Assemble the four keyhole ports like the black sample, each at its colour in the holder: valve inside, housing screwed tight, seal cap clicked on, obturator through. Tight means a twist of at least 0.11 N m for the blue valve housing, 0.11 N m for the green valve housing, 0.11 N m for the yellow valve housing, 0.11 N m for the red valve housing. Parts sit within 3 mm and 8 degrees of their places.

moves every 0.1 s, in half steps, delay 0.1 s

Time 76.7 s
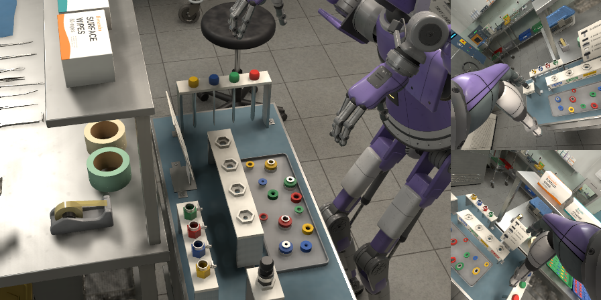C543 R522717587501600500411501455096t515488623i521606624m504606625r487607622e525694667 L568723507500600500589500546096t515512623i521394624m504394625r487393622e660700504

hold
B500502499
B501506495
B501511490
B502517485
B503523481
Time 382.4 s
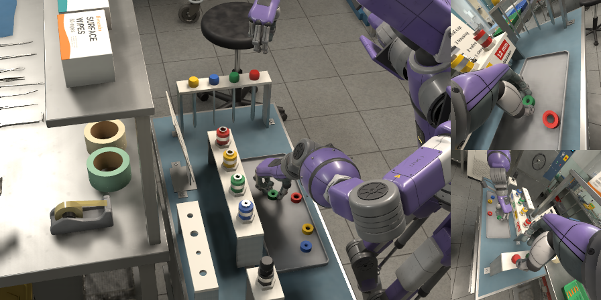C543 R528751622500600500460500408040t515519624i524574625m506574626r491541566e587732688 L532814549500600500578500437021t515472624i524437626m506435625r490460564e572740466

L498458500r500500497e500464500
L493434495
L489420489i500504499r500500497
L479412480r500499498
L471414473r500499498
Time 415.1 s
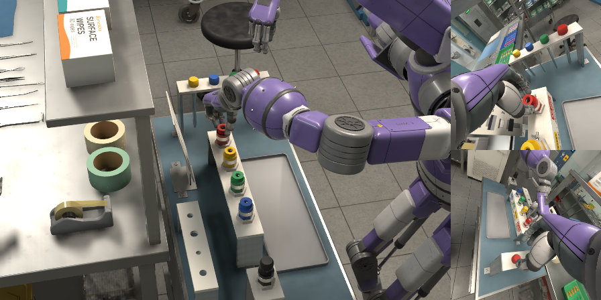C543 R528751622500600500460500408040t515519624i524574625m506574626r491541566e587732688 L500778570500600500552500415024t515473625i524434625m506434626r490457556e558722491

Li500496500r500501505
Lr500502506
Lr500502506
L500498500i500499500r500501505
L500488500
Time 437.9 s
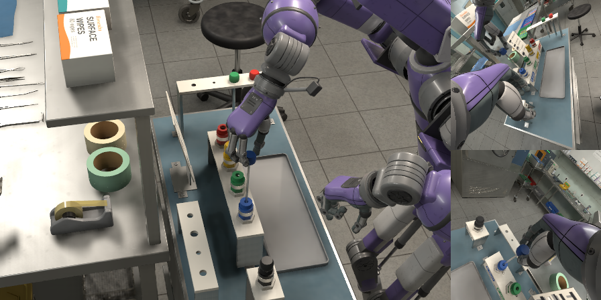C543 R513746507500600500425500434022t515527625i524564626m506563625r490543557e546697597 L559752470500600500572500431040t515481625i523426625m506425626r490460566e639735442

R498572502e488520501
R498570502e488520501
R498574502t502507498i498495498m500498500e486526502
R498570502e487526496
R498562502e489524495
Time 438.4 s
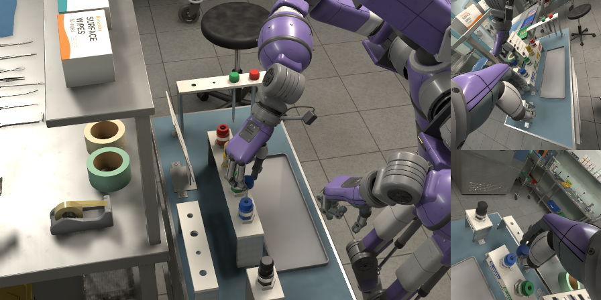C543 R513765507500600500425500434022t515527624i523564625m506563625r490543557e543703597 L559752470500600500572500431040t515481625i523426625m506425626r490460566e639735442

R500552502e492520497
R500540500e494516497
R500530500e496512497
R500512500500498500500
hold
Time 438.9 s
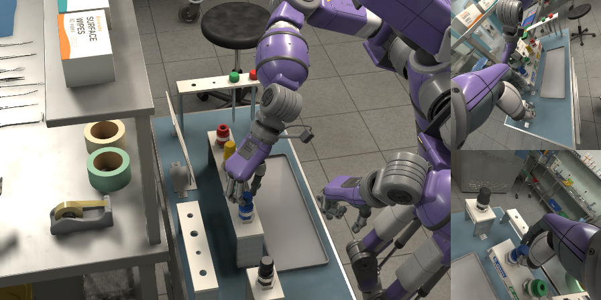C543 R513775507500600500425500434022t516526624i523564625m506563625r490543557e541707596 L559752470500600500572500431040t515481625i523426625m506425626r490460566e639734442

hold
R500502500
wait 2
Rt500504500i500498500m500499500
Rt500501500i500500501m500499500
Rt500499500i500501500m500501500
Rt500498500i500502500m500502500
Rt500498500i500502499m500503500
Rt500497500i500503500m500503500
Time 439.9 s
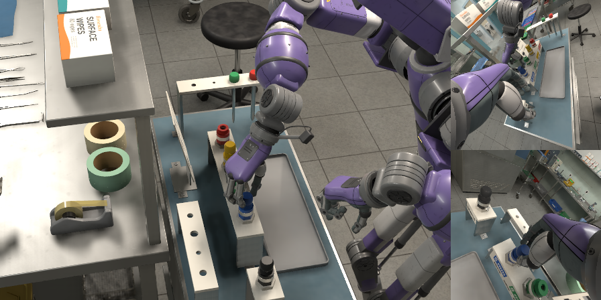C543 R513775507500600500425500434026t515525625i523566626m506565626r490543557e541707596 L559752470500600500572500431040t515481625i523426625m506425626r490460566e639735442

Rt500495500i500506500m500508500r500499503
Rt500497500i500506500r500499505
Rr500498506
Rr500499505
R500488502r500499504
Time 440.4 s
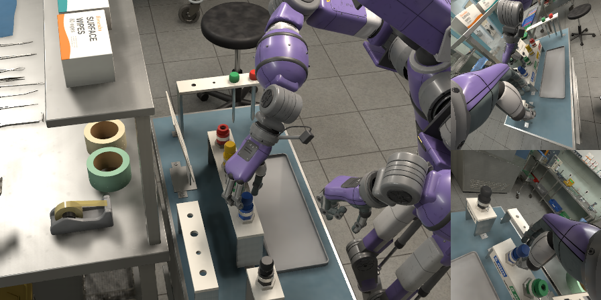C543 R513775507500600500425500434037t515521625i523572625m506573626r490541563e541707596 L559752470500600500572500431040t515481625i523426625m506425626r490460566e639735442

R501468506
R499458528
R496464563
R493476594e501476589
R495490605e504482598
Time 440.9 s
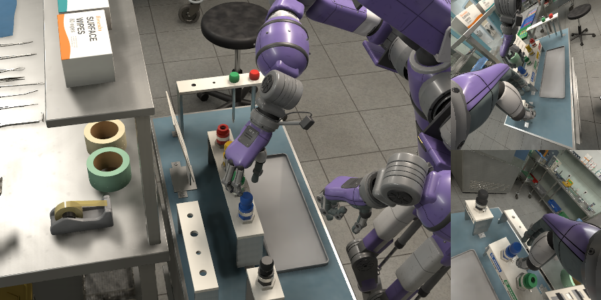C543 R512767516500600500425500434037t515521625i523573625m506573626r490540566e541702609 L559752470500600500572500431040t515481625i523426625m506425626r490460566e639735442

R495496609e509488604
R495496609e513496605
R495500609e517506603
R495500609e525506602
R495498607
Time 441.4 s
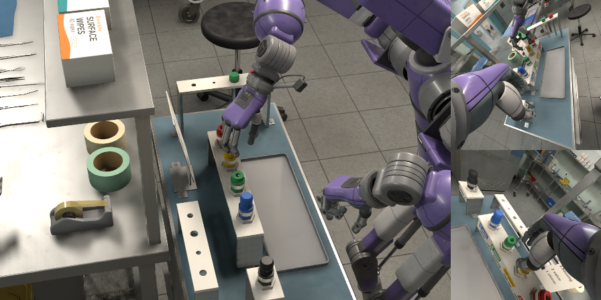C543 R511766546500600499425499434037t515521625i523573625m506573626r490540566e545702637 L559752470500600500572500431040t515481625i523426625m506425626r490460566e639735442

R495496607
R493500610
R493498610e548528593
R495498609
R495498609e552548582
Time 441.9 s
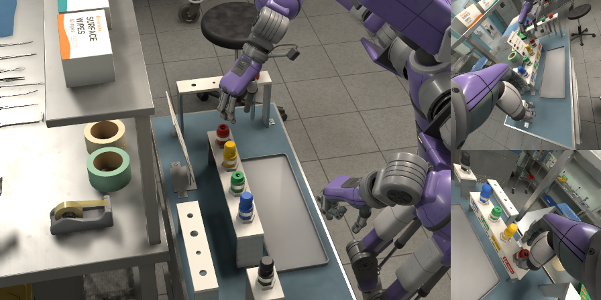C543 R510765574499600499425499434037t515521625i523573625m506573626r490540566e557709663 L559752470500600500572500431040t515481625i523426625m506425626r490460566e639735442

R495498609e556556578
R494498612
R495498607
R495498607
R494508599
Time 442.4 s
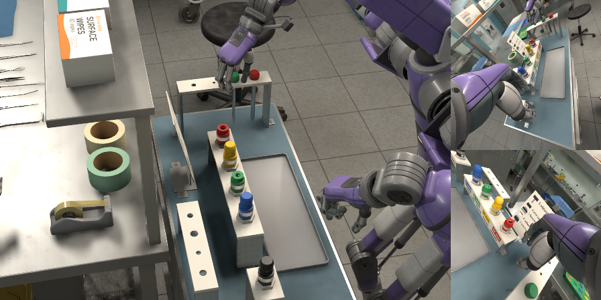C543 R509765604500600499425499434037t515521625i523573625m506573626r490540566e573723681 L559752470500600500572500431040t515481625i523426625m506425626r490460566e639735442

R495528577
R496542551
R498542520
R499532504
R500514498
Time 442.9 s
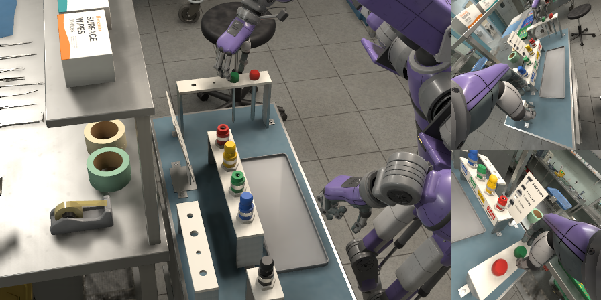C543 R508773618500600500425500434037t515521625i523573625m506573626r490540566e580730685 L559752470500600500572500431040t515481625i523426625m506425626r490460566e639735442

hold
R500500500
hold
Rt500506500i500495500m500494500
hold
Rm500494500
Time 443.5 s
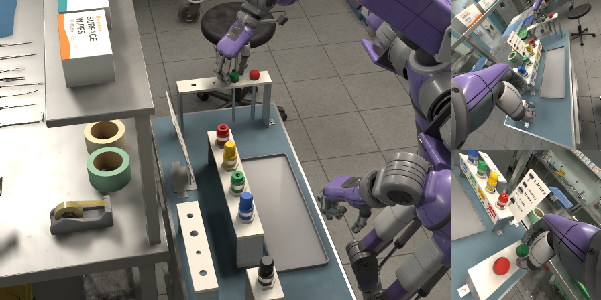C543 R508774618500600500425500434029t515525625i523569625m506569626r490540566e580730685 L559752470500600500572500431040t515481625i523426625m506425626r490460566e639735442

Rt500505500i500495500m500494500
Rt500505500m500494500
Ri500495500m500494500
Rt500503499i500499500m500498499
Rt500508498i500498499m500497498r500500498
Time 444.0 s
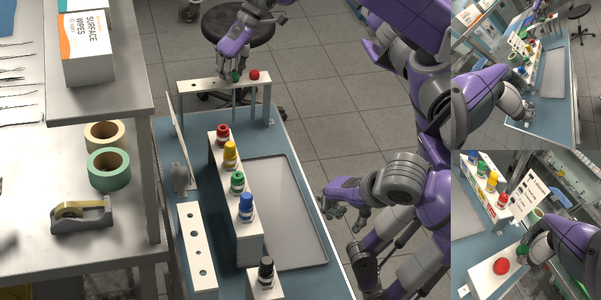C543 R508774618500600500425500434023t515527625i524565626m506563626r490540566e580730685 L559752470500600500572500431040t515481625i523426625m506425626r490460566e639735442

R500490500m500498498r500500497
R500468500i500497499m500497499
R500442500m500496499r500500497
R500424500t501506499r500500497
R500412500i499496500
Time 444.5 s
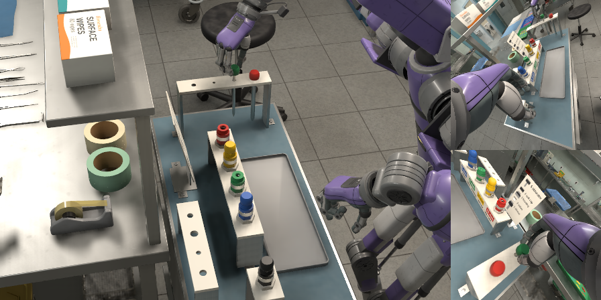C543 R508763618499600500425500434022t515528625i524566625m507564626r490540562e579728685 L559752470500600500572500431040t515481625i523426625m506425626r490460566e639735442

R500410500t501508498i499496499r500501498
R500408498r500501498
R500408498t501509498i499496499
R500410498m499495498r500501498
R500410498i499495499e475472479
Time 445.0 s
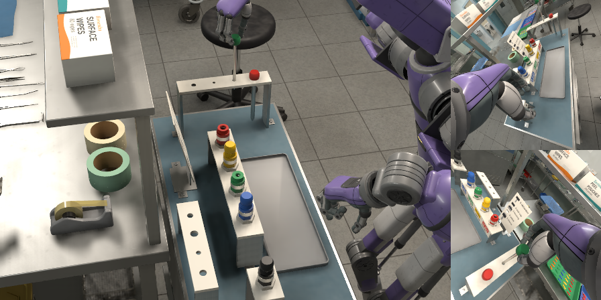C543 R508739618500600500425500434022t515528625i524566626m506564626r490542559e575720681 L559752470500600500572500431040t515481625i523426625m506425626r490460566e639735442

R500416482
R500432454
R501452425
R502480403
R501500395
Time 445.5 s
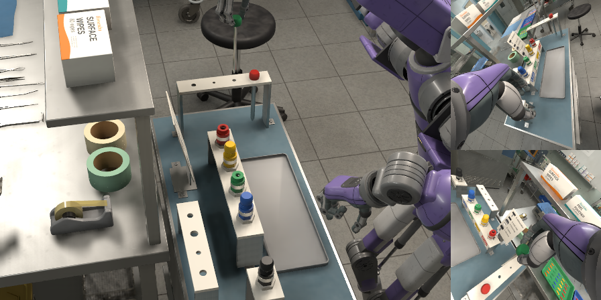C543 R508724604500600500425500434021t515528625i524566626m506563625r490542558e566711672 L559752470500600500572500431040t515481625i523426625m506425626r490460566e639735442

R501504391e461462446
R501504391e463462442
R501502393e464464438
R501506393e463468432
R501502391e465470426
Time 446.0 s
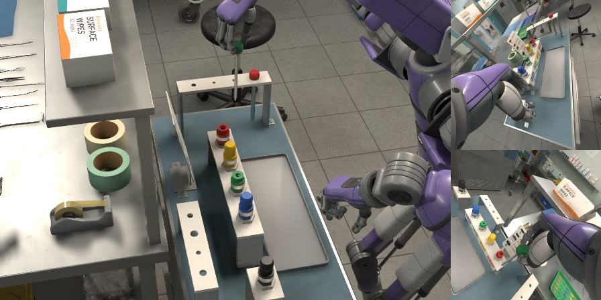C543 R508725575500600500425500434021t515528625i524566626m506563625r490542558e556701656 L559752470500600500572500431040t515481625i523426625m506425626r490460566e639735442

R503504393e468472421
R503504393e472474417
R501502391m501497499e475476410
R501502395e479482410
R502506399e483488411
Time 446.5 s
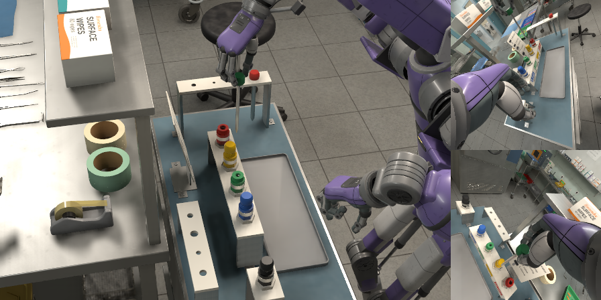C543 R509726546500600500425501434021t515528625i524566626m507563626r490542558e548695633 L559752470500600500572500431040t515481625i523426625m506425626r490460566e639735442

R502510401e487492413
R500520421e491498431
R500534450
R499538476
R501534492
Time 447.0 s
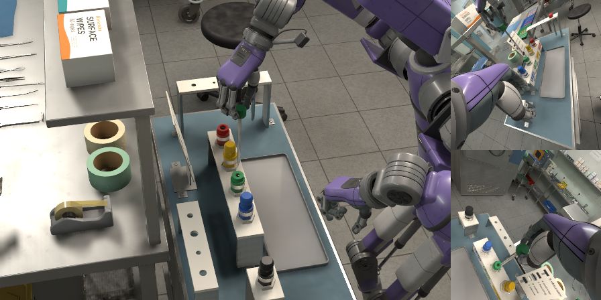C543 R509732529500600500425500434021t515528625i524566626m507564626r490542558e545695617 L559752470500600500572500431040t515481625i523426625m506425626r490460566e639735442

R502524498
hold
hold
hold
R498500502
R496502500
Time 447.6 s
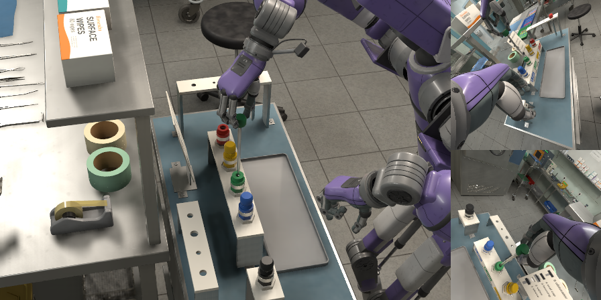C543 R509735528500600500425500434021t515528625i524566626m507564626r490542558e545696618 L559752470500600500572500431040t515481625i523426625m506425626r490460566e639735442

R498506500
R500512500
R500514500
R500510500
R500506500
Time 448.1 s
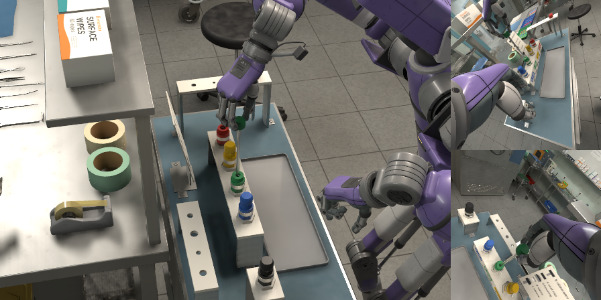C543 R508738528500600500425500434021t515528625i524566626m507564626r490542558e544697618 L559752470500600500572500431040t515481625i523426625m506425626r490460566e639735442

R500502500
hold
hold
R500520500
R500542500
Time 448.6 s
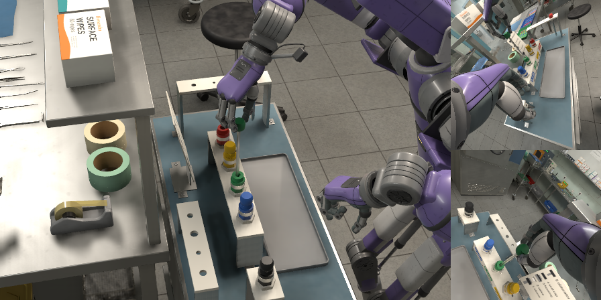C543 R508740528500600500425500434021t515528625i524566626m507564626r490542558e544698618 L559752470500600500572500431040t515481625i523426625m506425626r490460566e639735442

R500560502e491516505
R500566502e491518505
R500572502e488522503
R500574502
R500568500
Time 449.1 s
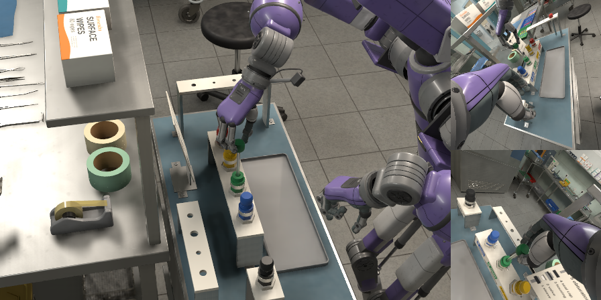C543 R509757529500600500425500434021t515528625i524566626m507564626r490542558e541703619 L559751470500600500572500431040t515481625i523426625m506425626r490460566e639734442

R500572502
R500564502
R500554500e494516499
R500538500e495512493
R502528500e496510499
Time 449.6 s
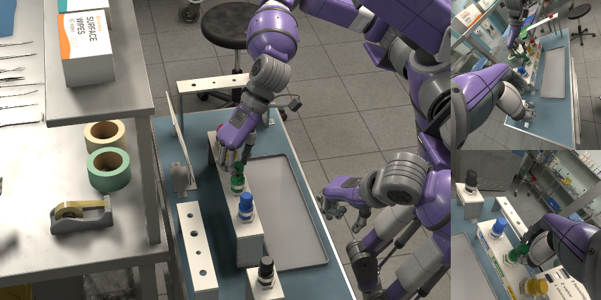C543 R509773529500600500425500434021t515528625i524566626m507564626r490542558e538710619 L559752470500600500572500431040t515481625i523426625m506425626r490460566e639735442

R500514500
hold
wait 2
Rt501506499i500496499m500497499
Rt500502500i500499500m500499500
Rt500499500i500501500m500501500
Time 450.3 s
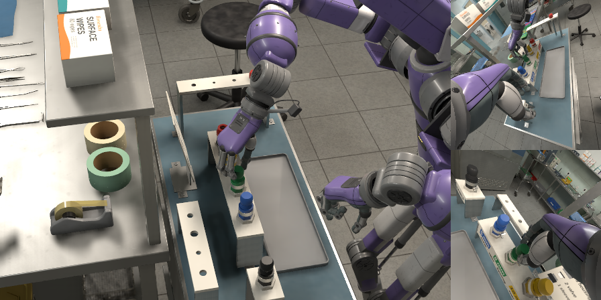C543 R509775529500600500425500434022t516528625i524565626m507563626r490542558e538711618 L559752470500600500572500431040t515481625i523426625m506425626r490460566e640734442

Rt500499500i500502500m500502500
Rt500498500i500502500m500502500
Rt500498500i500503500m500503500
Rt500495500i500505500m500507500r500500501
Rt500495500i500505500m500507500r500499504
Rr500499505
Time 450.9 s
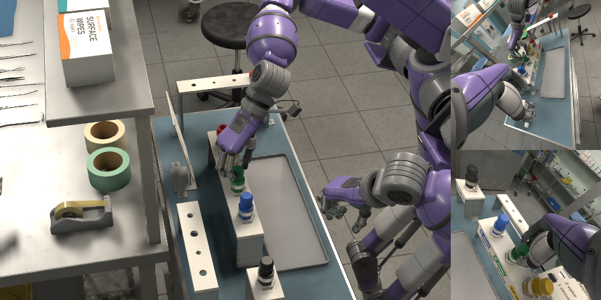C543 R509775529500600500425500434034t515522625i524572626m507571626r490542559e538711618 L559752470500600500572500431040t515481625i523426625m506425626r490460566e640734442

Rr500499505
Rr500499504
Rr500499503
R500496500
R500480502r500500501
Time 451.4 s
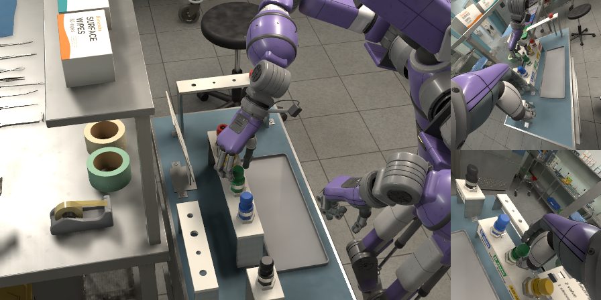C543 R509775529500600500425500434037t515521625i524573626m507573626r490540565e538711618 L559752470500600500572500431040t515481625i523426625m506425626r490460566e640734442

R501462510
R505460540
R511468571
R514484593e523490592
R513492603e530494597
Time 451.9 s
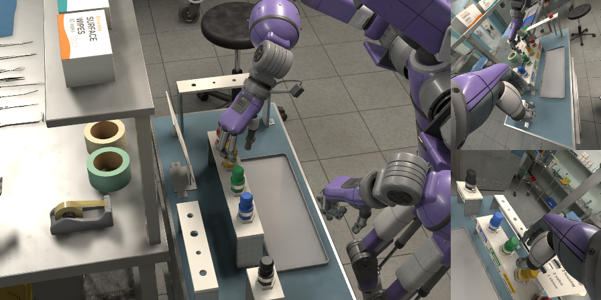C543 R510767542499600500425499434037t515521625i524573626m507573626r490540566e541707632 L559752470500600500572500431040t515481625i523426625m506425626r490460566e639735442

R515498603
R515496603
R515500605
R513498603
R513498605e559524589
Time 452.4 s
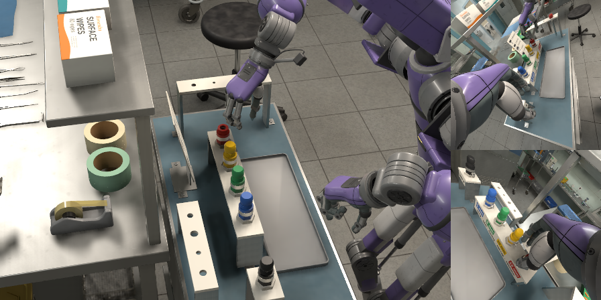C543 R514766570499600499425499434037t515521625i524573626m507573626r490540566e553712659 L559752470500600500572500431040t515481625i523426625m506425626r490460566e639735442

R515498601e564524581
R515498601
R515498603
R515496603
R515498605
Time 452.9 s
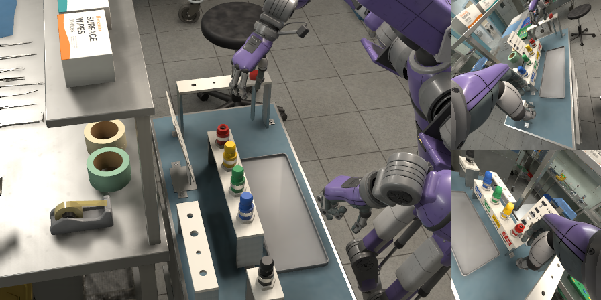C543 R518765597499600499425499434037t515521625i524573626m507573626r490540566e572722680 L559752470500600500572500431040t515481625i523426625m506425626r490460566e639735442

R515498601
R512502599
R510520581
R507538558
R504544530502500498500
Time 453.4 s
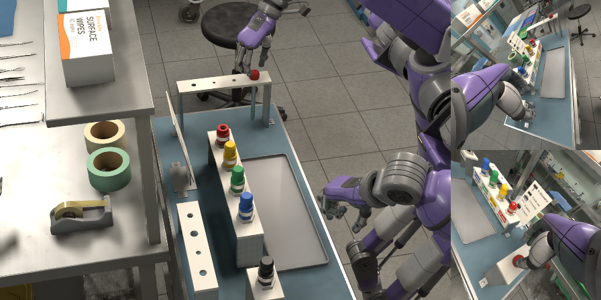C543 R521769620499600499425499434037t515521625i524573626m507573626r490540566e590735689 L559752470500600500572500431040t515481625i523426625m506425626r490460566e639735442

R501538510
R500522500
R500508498
hold
hold
Rt500504500i500496500m499496500
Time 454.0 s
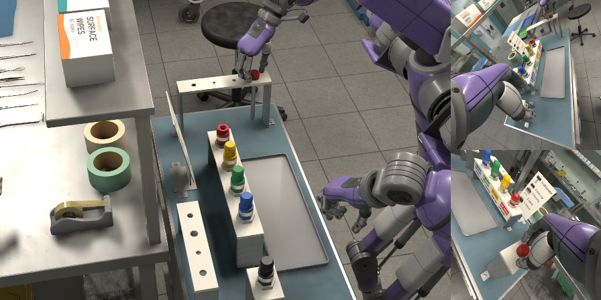C543 R522774621500600500425500434037t515521625i524573626m507573626r490540566e591737689 L559752470500600500572500431040t515481625i523426625m506425626r490460566e639735442

Rt500507500i500494500m499494500
Ri500494500m500494500
Rt500506500i500494500m500494500
Rt500506500i500494500m500494500
Rt500501499m500494499
Rt500505499i499497499m500498499
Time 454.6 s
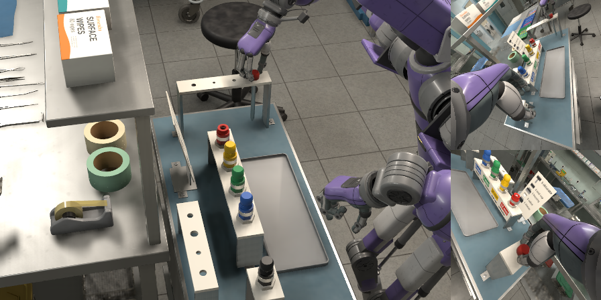C543 R521774621500600500425500434023t515527625i524565626m506565626r490540566e591737689 L559752470500600500572500431040t515481625i523426625m506425626r490460566e639735442

Rt501510497i499497498m500497498r500500497
R500496502m500498498
R500480500t501511498i499496499m500496499r500500497
R500458500t500509498i499495499r500500497
R500436500
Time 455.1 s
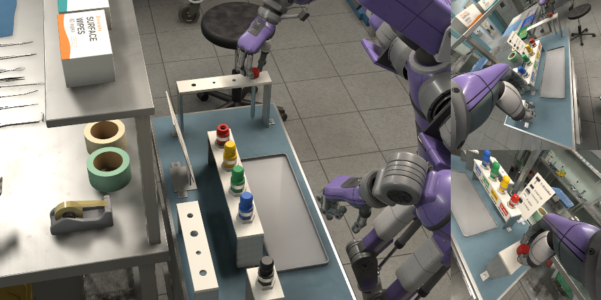C543 R521770621500600500425500434022t515529625i524566626m506565626r490540562e590736689 L559752470500600500572500431040t515481625i523426625m506425626r490460566e639735442

R500422500i499494499m500495498r500500497
R500412500
R500412498r500501498
R500414498
R500414500
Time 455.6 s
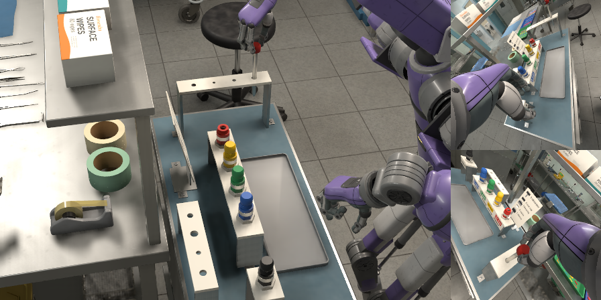C543 R521748621500600500425500434022t515528625i524565626m507565626r490541559e585729687 L559752470500600500572500431040t515481625i523426625m506425626r490460566e639735442

R500412500t501509498r500501499
R497418494
R486438466
R474466437
R465490416
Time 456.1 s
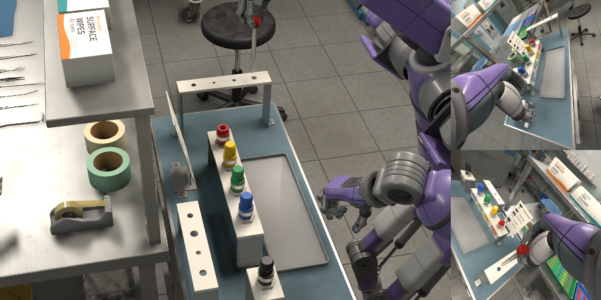C543 R519730614500600500425500434022t515528625i524565626m507564626r490542558e576719681 L559752470500600500572500431040t515481625i523426625m506425626r490460566e639735442

R460502406
R460508406
R462510406
R460510404
R460510406
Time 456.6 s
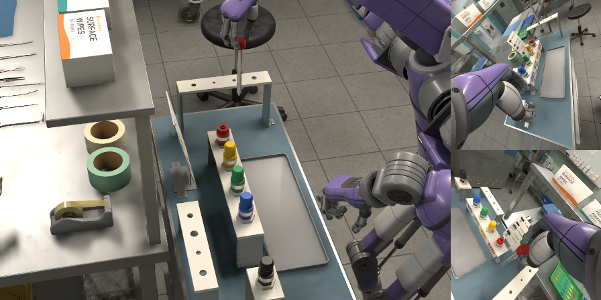C543 R508732590501600500425501434022t515528625i524565626m507564626r490542558e560710666 L559752470500600500572500431040t515481625i523426625m506425626r490460566e639735442

R462510406
R465510416
R474512439
R486514466
R494508487
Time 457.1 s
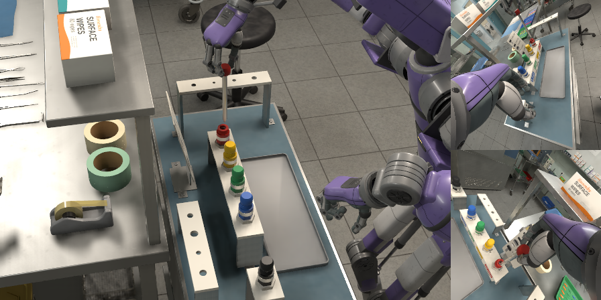C543 R501735570501600500425501433022t515528625i524565626m507564626r490542558e549708652 L559752470500600500572500431040t515481625i523426625m506425626r490460566e639735442

Re502496500
hold
hold
R500500500
hold
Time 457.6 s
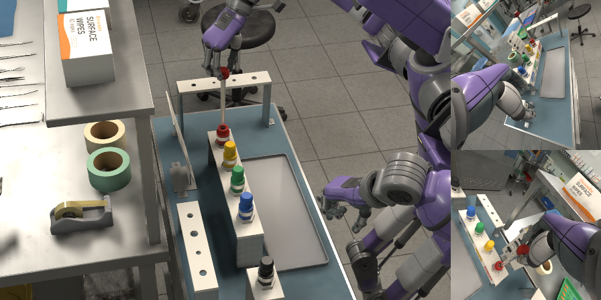C543 R500736570500600500425500434022t515528625i524565626m507564626r490542558e550707651 L559752470500600500572500431040t515481625i523426625m506425626r490460566e639735442

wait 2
R502500498
R501500496
R501506496
R500510498
R500512500
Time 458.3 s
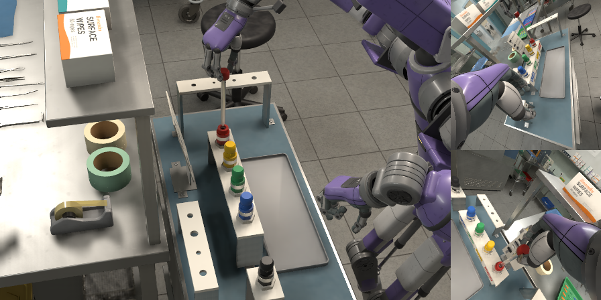C543 R501737569500600500425500434022t515528625i524565626m507564626r490542558e549708651 L559752470500600500572500431040t515481625i523426625m506425626r490460566e639735442

R500510502
R500506500
R500502500
hold
hold
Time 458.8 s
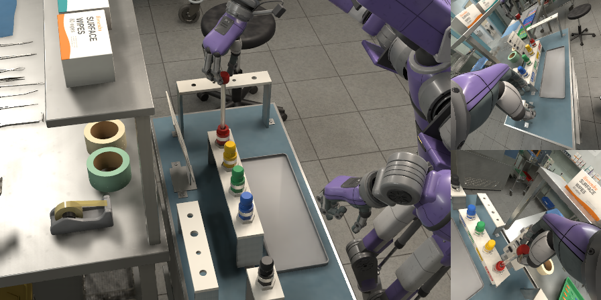C543 R501738569500600500425500434022t515528625i524565626m507564626r490542558e549708652 L559752470500600500572500431040t515481625i523426625m506425626r490460566e639735442

R500520500
R500542502
R500560502e499518512
R500566502
R500570500
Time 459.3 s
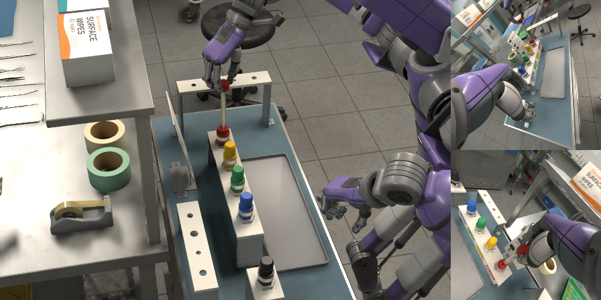C543 R501748570500600500425500434022t515528625i524565626m507564626r490542558e549712654 L559752470500600500572500431040t515481625i523426625m506425626r490460566e639735442

R500574502
R500572502
R500568502
R500562500e497522504
R500554500e499514504
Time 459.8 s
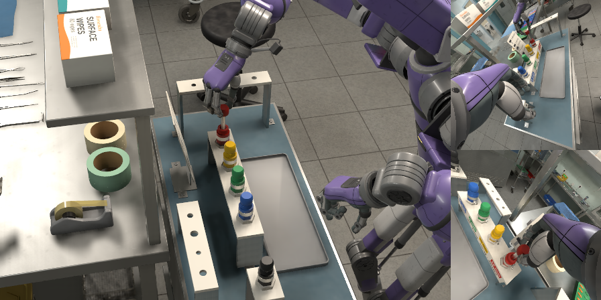C543 R501767570500600500425500434022t515528625i524565626m507564626r490542558e547720656 L559752470500600500572500431040t515481625i523426625m506425626r490460566e639735442

R500540500
R500528502
R500512500
hold
hold
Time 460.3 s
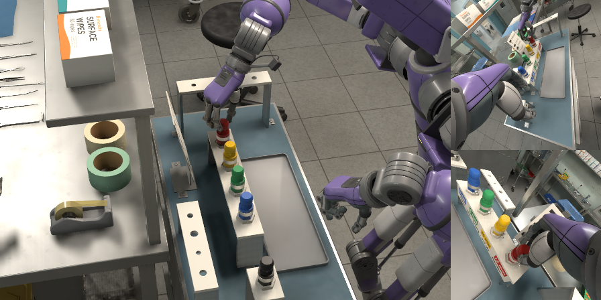C543 R501775570500600500425500434022t515528625i524565626m507564626r490542558e547722656 L559752470500600500572500431040t515481625i523426625m506425626r490460566e639735442

hold
Rt500504499i500498499m500498499
Rt500501500i500500501m500499500
Rt500499500i500501500m500501500
Rt500498500i500502500m500502500
Rt500498500i500502499m500503500
Rt500497500i500503500m500503500
Rt500493500i500508500m500508500r500499503
Rt500491500i500510500m500509500r500499505
Rr500498506
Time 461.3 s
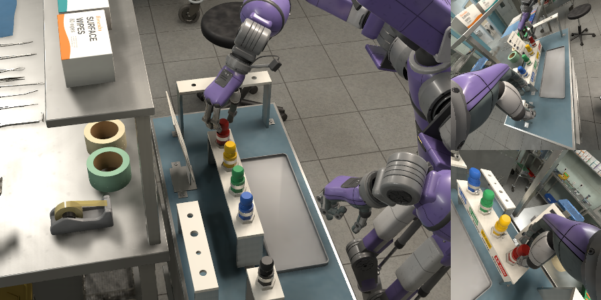C543 R501775570500600500425500434035t515522625i524571626m507571626r490542559e547722656 L559752470500600500572500431040t515481625i523426625m506425626r490460566e639735442

Rr500499505
Rt500499500i500501500
Rr500500502
hold
hold
R500488502
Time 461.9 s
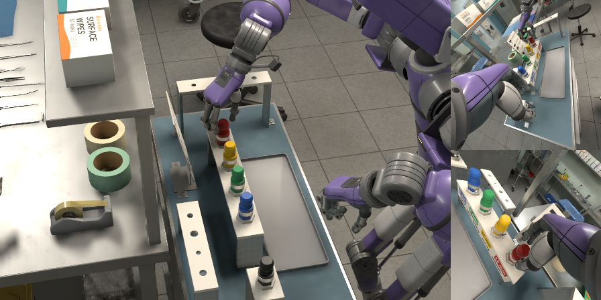C543 R501775570500600500425500434045t515516625i524577626m507577626r490540566e547722656 L559752470500600500572500431040t515481625i523426625m506425626r490460566e639735442

R502468504
R511454521500496500500
R526450551500488500500
R540456578500482500500
R547464589500478500500
